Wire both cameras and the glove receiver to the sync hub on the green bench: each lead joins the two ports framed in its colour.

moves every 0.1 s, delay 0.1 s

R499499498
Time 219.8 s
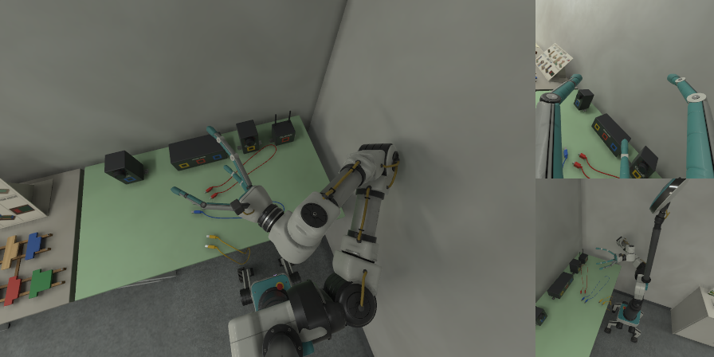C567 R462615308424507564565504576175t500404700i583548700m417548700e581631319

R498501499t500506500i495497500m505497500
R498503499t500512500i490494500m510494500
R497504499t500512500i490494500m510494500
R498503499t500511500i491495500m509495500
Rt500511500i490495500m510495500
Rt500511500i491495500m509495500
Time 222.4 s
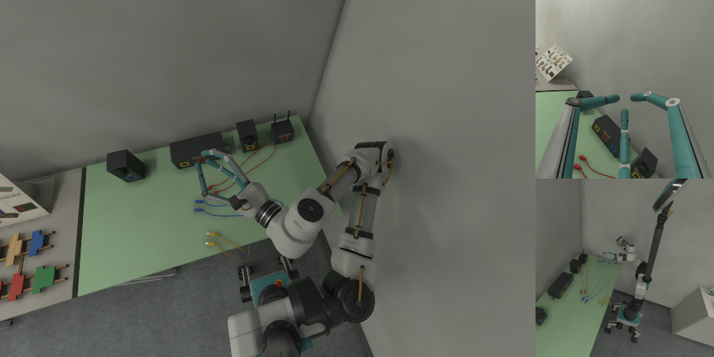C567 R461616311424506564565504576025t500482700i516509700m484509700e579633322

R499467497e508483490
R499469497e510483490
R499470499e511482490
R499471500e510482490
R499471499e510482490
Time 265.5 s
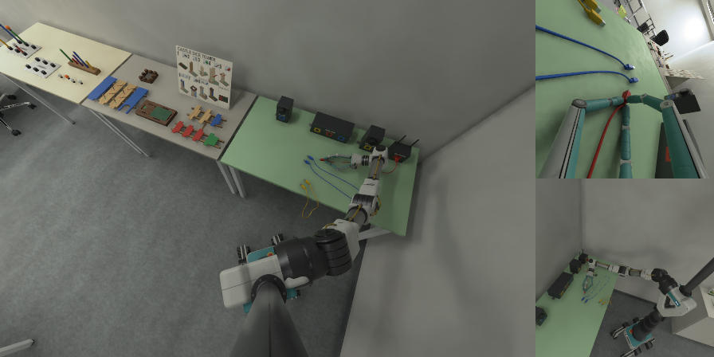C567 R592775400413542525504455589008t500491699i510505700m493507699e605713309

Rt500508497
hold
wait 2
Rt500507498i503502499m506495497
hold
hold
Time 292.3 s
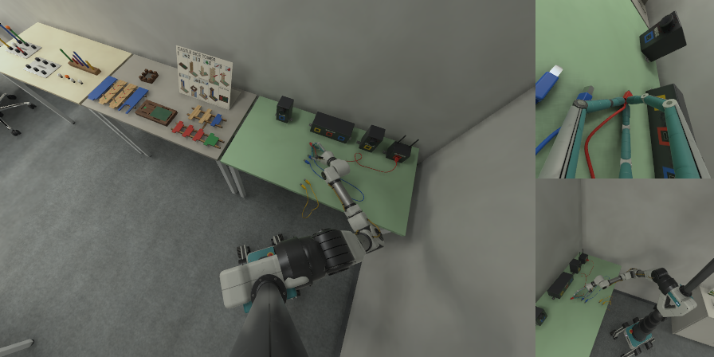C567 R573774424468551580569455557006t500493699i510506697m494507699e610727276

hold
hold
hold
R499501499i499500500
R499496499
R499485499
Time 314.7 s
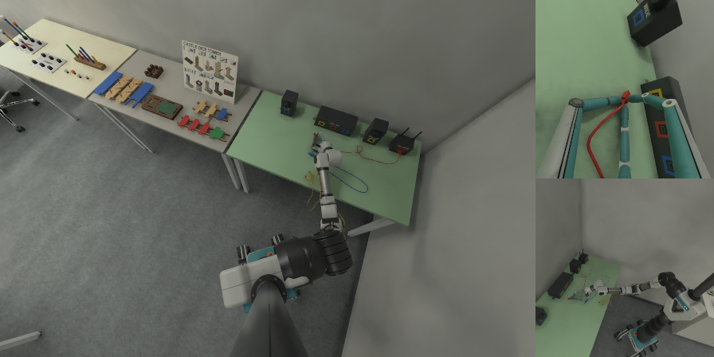C567 R580774440488554584580455540015t500486699i512507699m488507699e577742289

R499504498
hold
Rt500498501
Rt500497501
Rm499499501
Rt500496501
Rt500496502
Rt500495502
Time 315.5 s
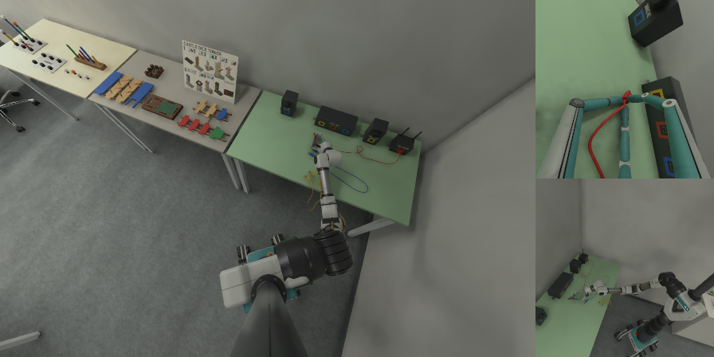C567 R580774441488553584580455540013t500488699i512507699m489507700e577742289

hold
Rt500503501i496498500m504497500
R499504499t500504500
R499504500t500505500i495498500m505497500
Rt500501500i498499499m501499499
Rt500504499i493495497m506495497
Rt500509497i487492495m512492495
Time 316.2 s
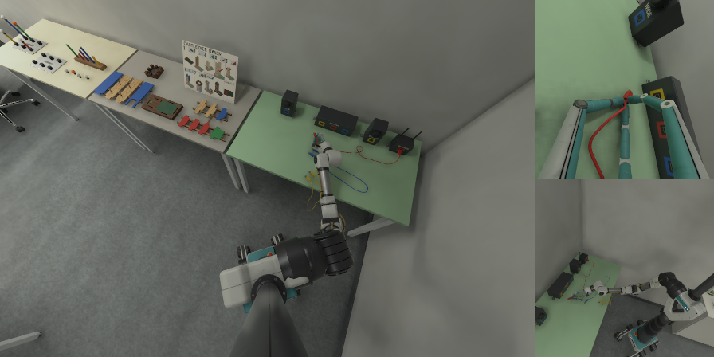C567 R580774441488553584580455540007t500492699i510506700m492506700e577742290

Rt500510496i486491494m513491494
Ri487492495
hold
Rt500509497
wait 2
Rt500506498i503502499m508495497
hold
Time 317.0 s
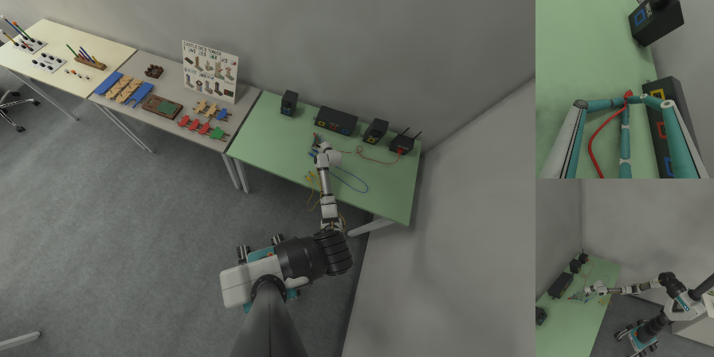C567 R580775441488553584580455540005t500493699i509506699m493505699e577742289

Ri503501499
Ri503501501m506492497
Ri503501501
hold
hold
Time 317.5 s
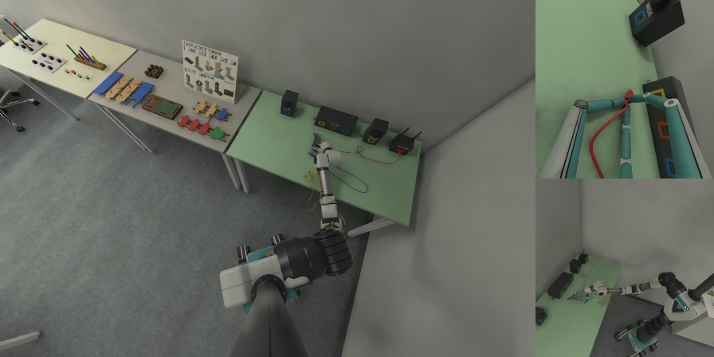C567 R580775441488553584580455540008t500495698i514508699m494507699e577742289

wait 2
R500497499i498499500
R500492499
R500481499
R499470498
R499469498
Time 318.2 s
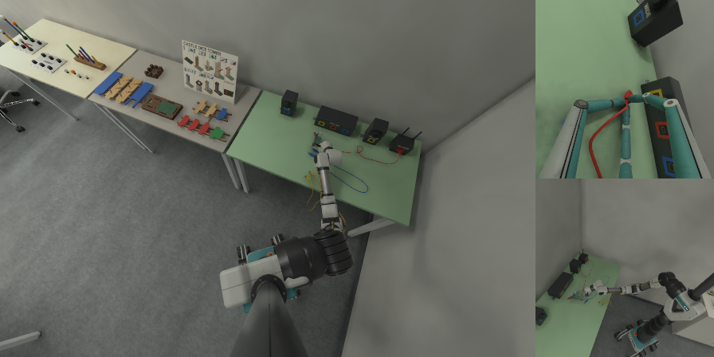C567 R580772441488554583580455540007t500495699i513508699m494507699e577742289

R499474498
R499483499
R499489499
hold
R500496499
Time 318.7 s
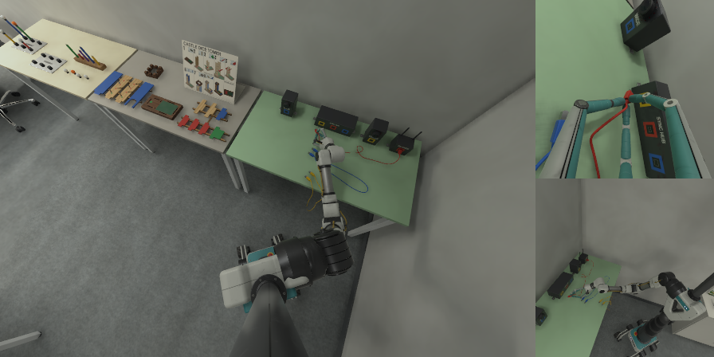C567 R580764440488554584580455540007t500495699i513508699m494507699e579741290

hold
hold
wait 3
R500498498 B501500500
R501498497 B502501500
R502499496 B503501500
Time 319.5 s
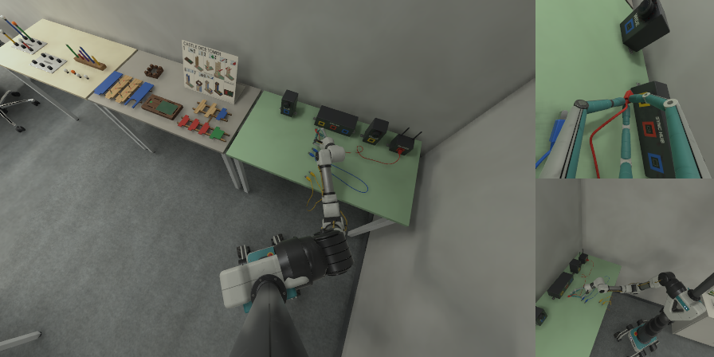C567 R580764441488554584580455540007t500495699i513508699m494507699e579741290

R502499495 B504502500
R503498494 B505502500
R504498493 B505503500
R504498493 B506503500
R505498492 B507503500
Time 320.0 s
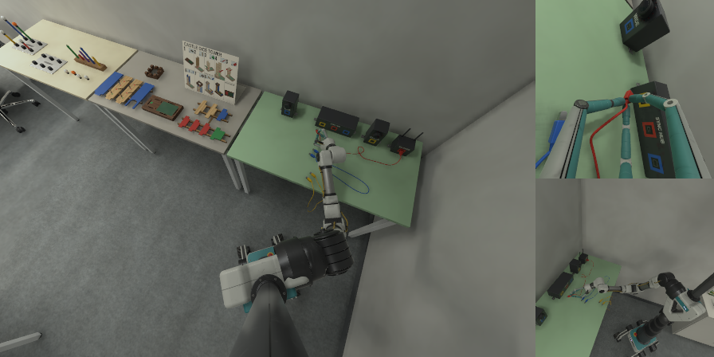C567 R581764439488554584580455540007t500495698i513508699m494507699e579741288

R506498492 B508503500
R507499491 B508504500
R508499489 B509505500
R508498488 B509505500
R508498488 B510505500
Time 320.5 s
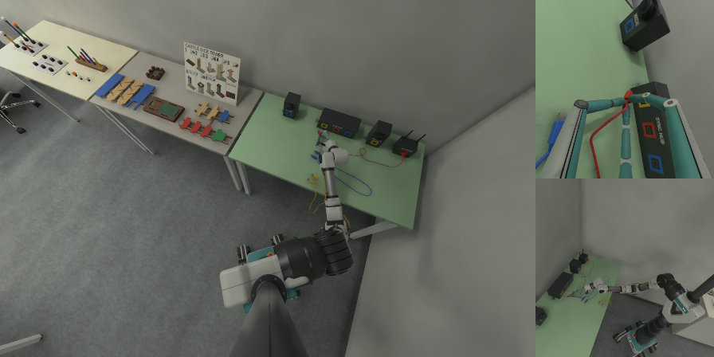C567 R584764436488554584580455540007t500495699i513508699m494507699e581741285

R509498488 B511505501
R511499487 B512506501
R511498487 B512506500
R511498485 B512506500
R512498485 B513506500
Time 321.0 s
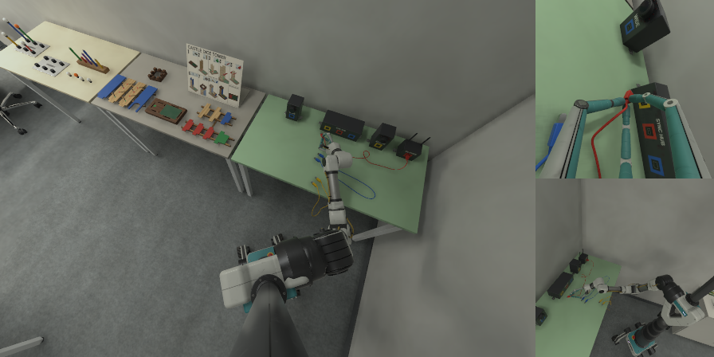C567 R588764431488554584580455540007t500495699i513508699m494507699e585741281

R512499485 B514507500
R513498485 B514507500
R513498484 B514507500
R513498482 B515507500
R514498483 B515508500
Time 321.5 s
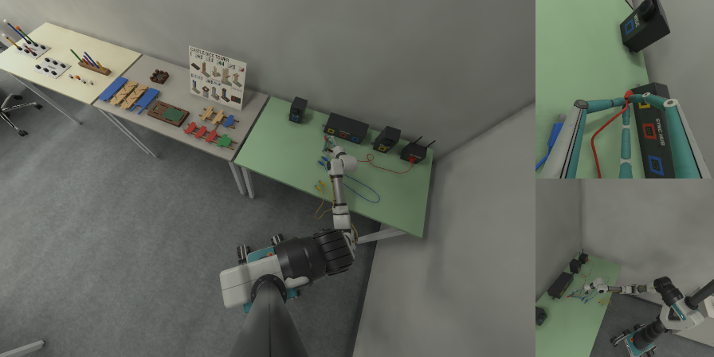C567 R594764426488554584580455540007t500495698i513508699m494507699e589741275

R514499483 B515508501
R514498482 B515508501
R514498482 B516507500
R515499482 B516508500
R515499482 B517508500
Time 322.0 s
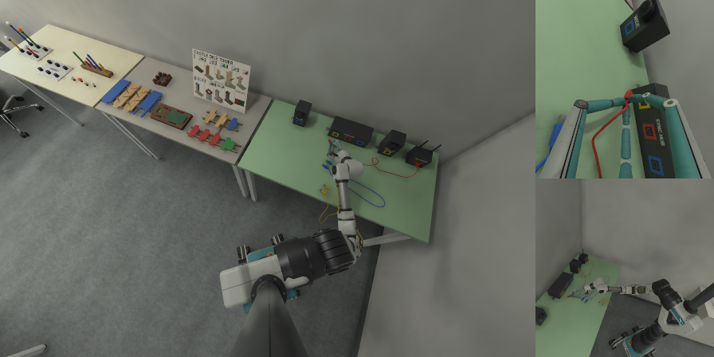C567 R600764419488554584580455540007t500495698i513508699m494507699e593740269

R515499481 B517508500
R514498482 B516508500
R515498482 B516508500
R515498481 B516508500
R515498482 B516508501
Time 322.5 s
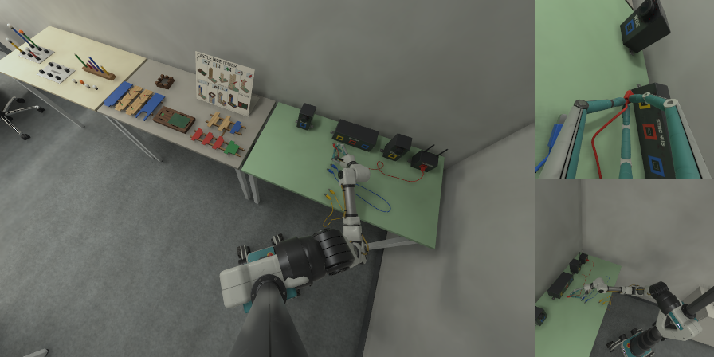C567 R606764412488554584580455540007t500495698i513508699m494507699e597738262

R515499482 B516508501
R515498482 B516508500
R514498482 B516508500
R514498482e512490484 B516508500
R514498482 B515507500
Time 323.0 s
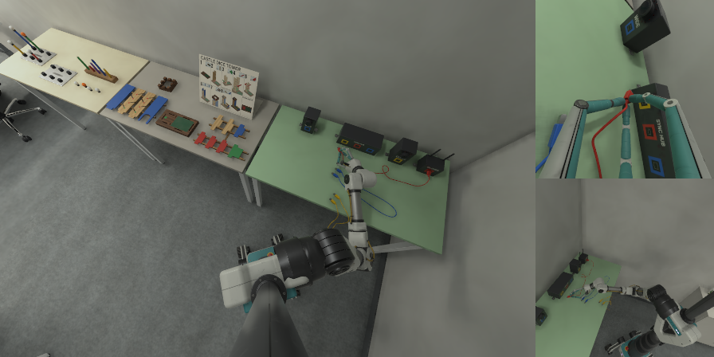C567 R612764405488554584580455540007t500495699i513508699m494507699e600736255

R514499483 B515507500
R514498483 B514507501
R513499484 B514507500
R512498485 B514507500
R512498485 B514507500
